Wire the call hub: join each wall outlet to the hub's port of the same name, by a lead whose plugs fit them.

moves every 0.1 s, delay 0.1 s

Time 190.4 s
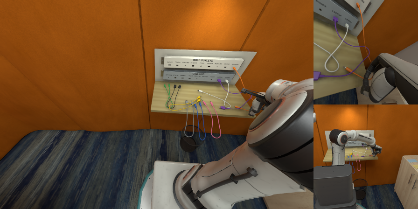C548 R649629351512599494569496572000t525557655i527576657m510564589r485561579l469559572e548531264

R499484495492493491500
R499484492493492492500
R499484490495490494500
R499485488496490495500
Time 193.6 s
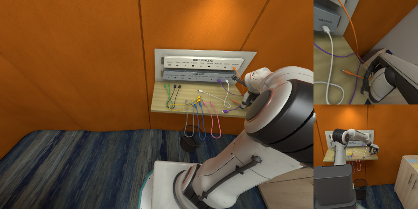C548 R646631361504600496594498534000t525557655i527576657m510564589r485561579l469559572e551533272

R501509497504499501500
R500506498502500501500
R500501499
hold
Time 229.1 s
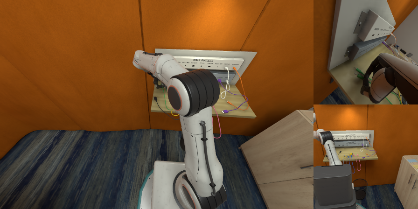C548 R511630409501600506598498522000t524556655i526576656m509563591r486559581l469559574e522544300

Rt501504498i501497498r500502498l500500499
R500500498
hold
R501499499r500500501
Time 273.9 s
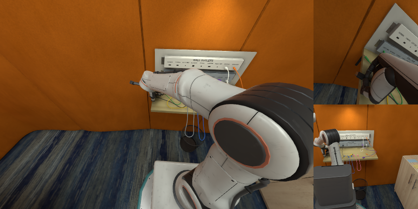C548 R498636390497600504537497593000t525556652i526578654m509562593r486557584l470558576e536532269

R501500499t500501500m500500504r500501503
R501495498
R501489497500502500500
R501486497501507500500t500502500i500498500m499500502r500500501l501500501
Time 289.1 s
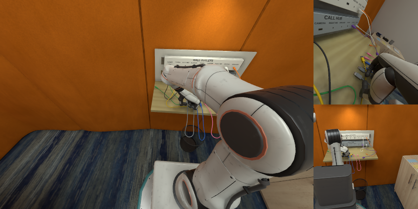C548 R554634368503600503600497496004t525548655i526585656m509561605r486557594l470555585e539531269

R501507500501497500500
R501509500
R501509500t500504499i500497499m500500498r500500498l501500498
Rt501507498i501494498m500500495r500500496l501501496
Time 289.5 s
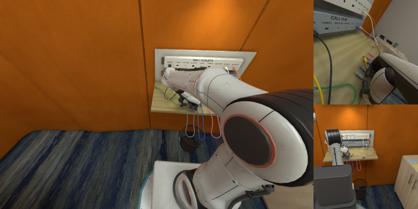C548 R554636369503600504600497502004t524548653i526585656m509561605r486557594l470555585e539531268

Rt501509497i501492497r500500496
Rt502509498m500500495r500500496l501501496
Rm500500496r500500496l501501496
Rm500500496r500500496
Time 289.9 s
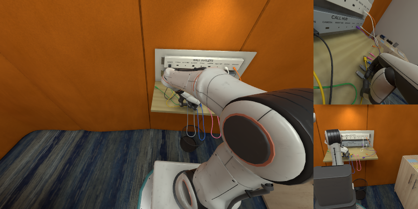C548 R554636369503600504600497502000t524552651i526580653m509561599r486557589l470556581e539531268

Rt501505500i500498500m500500496r500501496l500501497
Ri500497500m500500496r500501496l500500497
Rt501505500m500500496r500501496l500501497
Rt501505500i500497499m500501497r499501497l500501497
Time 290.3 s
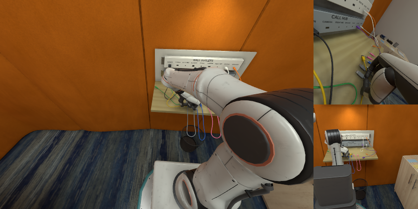C548 R554636369502600504600498502000t524555651i527577653m509561593r486558584l470558576e539531268

Rt501504501i500499500m500502498r499502498
Rt501501502i500501501m500502500r499502499
Ri500501502m500500503r500501502l500499502
R503505499m500499505r500500504l501499504
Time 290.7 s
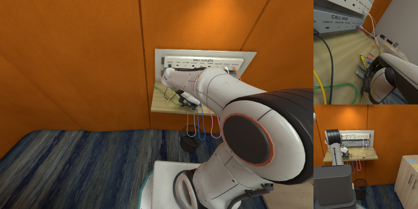C548 R554636369502600504600498502000t524556651i527577654m509563590r486559581l469559573e539531268

hold
Rt501502501i500499499
Rt501503501i500498499
Rt501504500i500497499m500500499r500500499l500500499
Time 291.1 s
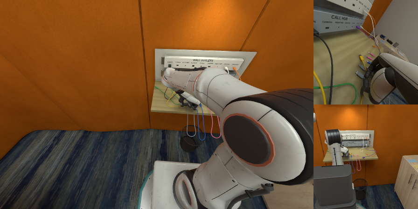C548 R554636369502600504600498502000t524555652i527578655m509562595r486559585l470558577e539531268

Rm500501498r500500498
Rt501503501i500499500l500500498
Rt501502501i500501500m500500501l501500500
R503503499m500499502r500500501l501500501
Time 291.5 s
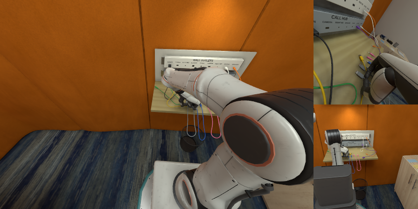C548 R554636369502600504600498502000t524555652i526577655m509563593r486559584l469558576e539531268

R503497500m500499503r500500502l501499502
R503491503i500499500
R503486507t500502500i500498500m500500501l500500501
R503485509t500503499i500497499m500501499r500500499l500501500
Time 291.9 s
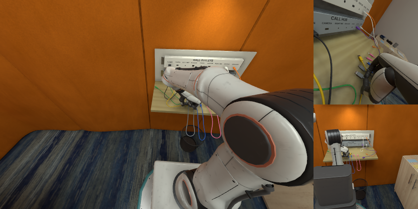C548 R554635369502600504600498502000t525557653i526578655m509562596r486559585l470557577e539531267

R502491506t500503499i500496499m500501498l500501499
Rt499497502i499502502m500500502r500499502l501500501
Rt499502502i500497502m499499511r500498509l501498508
Rt500501500i500498499m499499509r500499507l501498507
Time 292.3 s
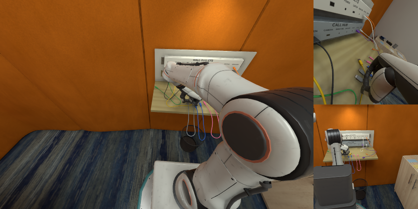C548 R555630372503600503600497502000t525558653i526577656m509562595r486559585l469557577e539531268

Rt501506497i501494496m500501501r499500500l500500501
R501500504500499499500m500500498r500500497
R503502512500497497500t500498499i500501499m500500499r500500499l500500499
R503504518500495497500t500490501i499509501m500500503r500500503l501500502
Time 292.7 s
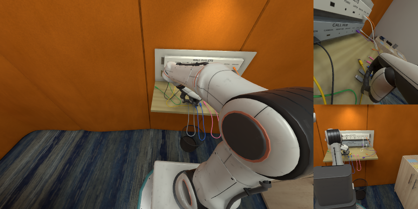C548 R555631373503600504600497502000t525559653i527576656m509562601r486557590l469556581e539531269

R503506518500495497500t500488502i499511501m500500503l500500503
R502507512501497497500i499509501m500500503r500500503l500500502
R501509506
R501509503l501499501
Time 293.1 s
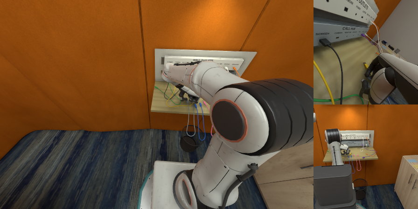C548 R556633380508600504599492508005t524547655i526586656m509561605r486557593l469556584e538533275

R501510501t500498501
R501510499t500503502i500495500
Rt501501503
Rt501499504i500495500
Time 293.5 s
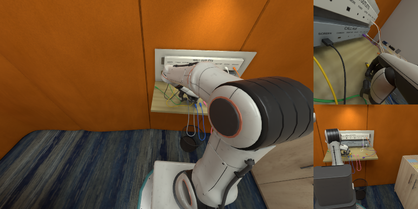C548 R556635382508600505599492509002t524551650i525586657m509561605r486557594l470555585e537533277

Rt500498504i500495500
Ri500495500
Ri500495500
Rt501498505i501495500
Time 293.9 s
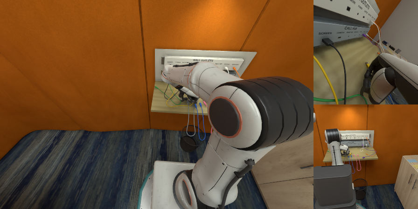C548 R556635381508600505599492509000t524554650i526580657m509561605r486557594l470555585e538533277

R502508498t500499504i500500499
Ri500500499
R502509498499500500500t500500504
hold
R503508498
hold
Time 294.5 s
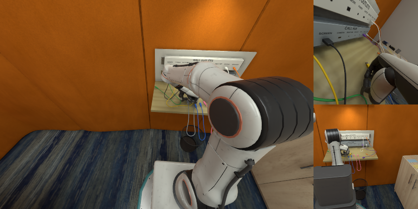C548 R556635382508600505599492509000t524555651i526580657m509561605r486557594l470555585e538533277

Rt500500504
Rt500495504
Rt501498503i501496498m500500499r500500499l500500499
Rt501501501i501493496m500500496r500500496l501500496
Rt502504501i502491495m500499495
Rt501504501m500500495r500500496l501501496
Rm500500495r500500496l501501496
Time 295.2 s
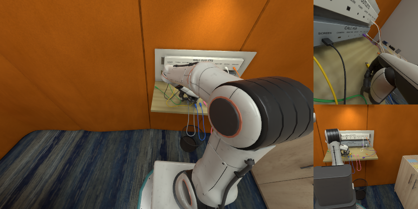C548 R557635381508600505599492509000t525556649i526578656m509561602r486557590l470555582e537533277

Rt500501502i501492496m500500496r500500496
Rm500500496r500501496l500501497
Rm500500496r499501496l500501497
Rm500500496r499501496l500501497
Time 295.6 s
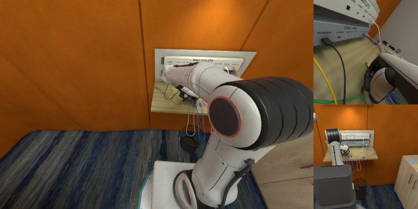C548 R557635381508600505599492509000t525560648i527576656m509561597r486557586l470556578e537533277

Rm500501496r499501496l500501497
R500505498t501500503m500501497
R500503498m500502498r500502498l500501498
R500502500m500502498l500501499
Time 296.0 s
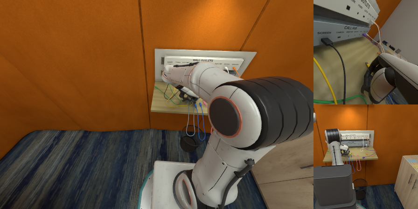C548 R557635381508600505599492509000t525560648i526576656m509562591r486558581l469558574e537533277

R500502503t501501502i502492496r500502499
R500502508r499502499
R500502513
R500501516t501503500i501492496
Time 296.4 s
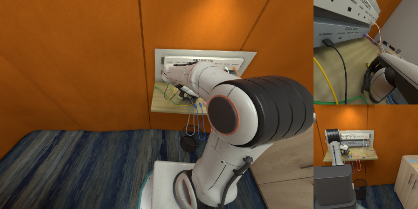C548 R557635383508600504599492509000t525559651i527575656m509564589r486560580l469559572e537533278

R500499517t500503500
R500499515t500504500
R501500508i501492496
hold
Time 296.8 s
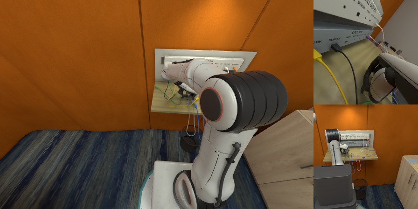C548 R557636389508600504599492509000t525558651i527574656m509564589r485561579l469559572e536535285

Rt501505499
R500499499500500500500t500503499i501493496m500501498r500501498l500501498
Rt500498502i501498499r500502498
Ri501499499m500499502r500500501l501499501
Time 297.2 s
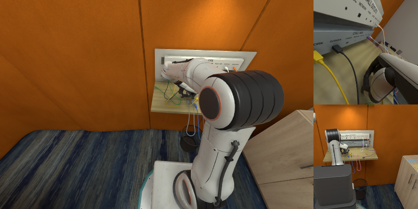C548 R557636391508600504599492509000t525559652i526574657m510565588r485561579l468560572e536535285

Rt500498501m500498506r500498504l501498504
Rm500498507r501498505l501498505
R501496496t500498500i500500498r501498503l501499504
R500489490t500494501i499506500m499499506r500497504l501498505
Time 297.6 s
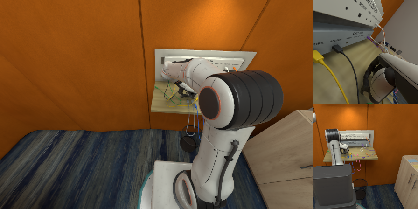C548 R557636391508600503599492509000t525556653i527575657m510563592r486560581l469558574e536535285

R499487483500501500500t500495501i499507500m499500509r500496506l500499505
R498490476500503499500t500491501i498512500m500500509r500499509l500500505
R498495471500505498500t500487501i498515500m500499505r499502506l500501504
R497497467500506497500i498512500m500500503r499501504l501500502
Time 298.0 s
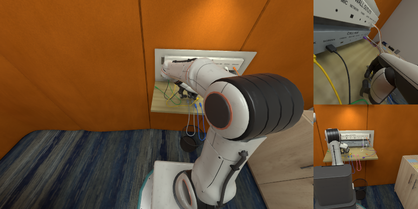C548 R556632386508600504599492508000t524551654i526581657m509562601r486556588l469556580e537533279

R497498469500505497500l501499501
R498499475500504498500l501499501
R499500484500503499500
R500500493l501499501
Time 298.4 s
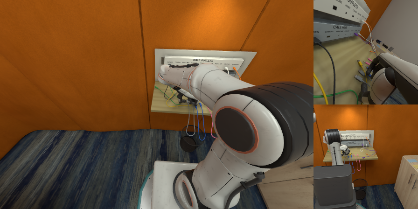C548 R555630373512599504599487500018t524539655i524595657m509562606r486557593l470556583e538532271

hold
R500500500499500500500
hold
R502501504t500501499
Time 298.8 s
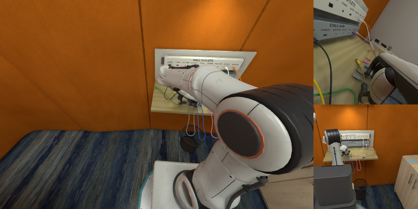C548 R555631370513599504599487498019t524539655i524595657m509562606r486557594l470555584e538532270

R505504513500500498500t500504498i500497498m500500497r500501498l500500498
R506507517500500497500t500501499i500499499m500500499r500501500l500501500
R505509514t500504499i500497499m500500498r500500498l500501498
R503508508500500499500t500506498i501494498m500500495r500500496l501501496
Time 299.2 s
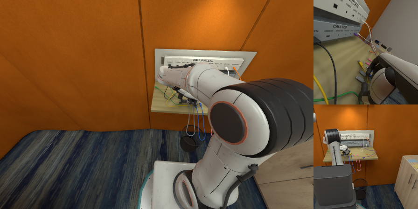C548 R556633375516599503599484498016t524541654i524593655m509562604r486557593l470556583e537533276

R501508503t500507498i501493498
R500506501t500496502i500503502m500500503r500500503l500500502
R501504499t501493503i499506503m500500503r500500503l500498504
Rt501497503i499501503m500500505r500500503l500499504
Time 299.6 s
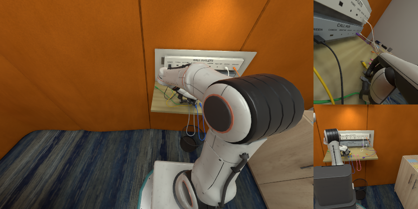C548 R557635377516599503599484498008t523546652i525588654m509562600r486557590l470556581e536533279

Rt501504501i500498502r500500501
Rt501506501
Rt500506500i500497502
hold
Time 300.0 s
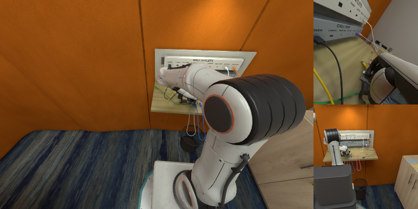C548 R557635377516599504599484498008t524545655i525588655m509562605r486557594l469555585e536533279

Ri500497501
Rt500503499i500497501
Ri500497502
Rt500504500i500497502
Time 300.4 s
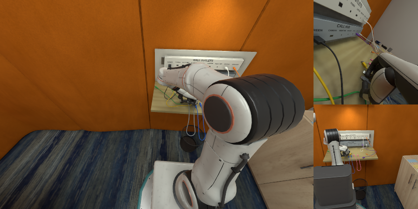C548 R557635377517599504599483498003t524548655i526583655m509562605r486557594l469555585e536533279

Rt501501499i500501501
Rt501505498i500498499m500500498r500500498l501500498
Ri500497499m500500495r500500496l501501496
Rt500506498r500500496
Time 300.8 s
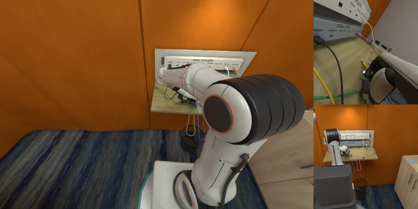C548 R557635377517599504599483498002t524549655i526582655m509562605r486557593l470555584e536533279

Rt501507497i501496499m500500495r500500496l501501496
Ri501495499m500500496r500500496l500501497
Rt501508497m500500496r500501496l500501497
Ri501494498m500500496r500501496l500501497
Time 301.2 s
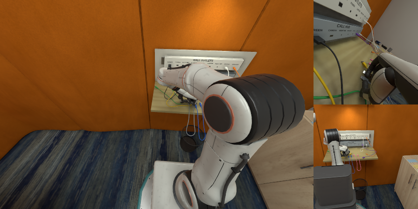C548 R557635377517599504599483498001t524549655i526582655m509562598r486557588l470557579e536533279

Rt501509496m500500496r500501496l500501497
Rt501510496i501493498m500500496r500501497l500501497
Rm500501497r499501497l500501497
R501502500
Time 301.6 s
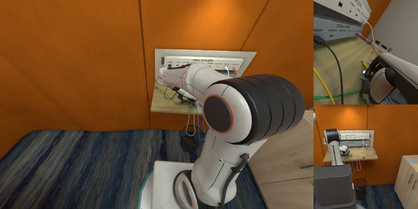C548 R557635377517599504599483498001t524549655i526582655m509562593r486558583l469558575e536533279

R501500500m500502498r499502498
R502499505
R502499512
R501500518t501509496i501491496m500500499r500501499
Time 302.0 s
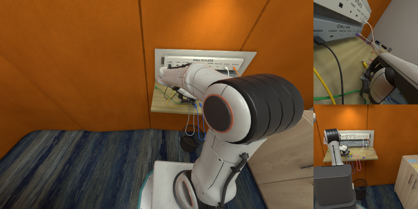C548 R557635378517599503599483498001t524551655i526582656m509564590r485560580l469559573e536534280

R501500520
R501500520
R501500519
R501500513
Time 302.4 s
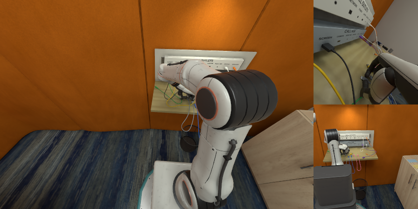C548 R557635387517599502599484498001t524551655i525582657m509564589r486561580l469559573e534536287

hold
hold
hold
hold
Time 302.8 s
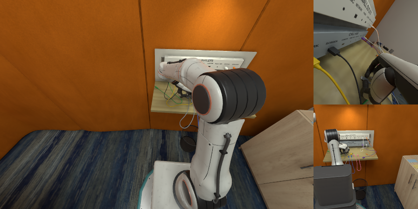C548 R558635390517599503599484498001t524551655i525582657m509564589r486561580l469559573e534537290

hold
R503500503500500502500
R505500507500500505500
R506501508500500506500
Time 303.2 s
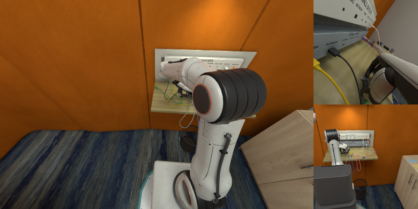C548 R558635391514599503599486498001t524551655i525582657m509564589r486561580l469559573e534537290

R505501508501500505500
R504503505500500503500
R503504503t501507497i501493497
Rt500502499i500498499
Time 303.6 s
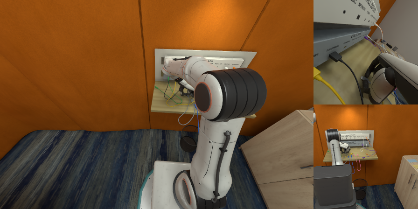C548 R559635394508600503600492498001t524551655i526582657m509564589r486561580l469559573e536537291

R501503499t500499500i500501500
hold
Rt500498500i500503500
R500501499t500497500i500503500
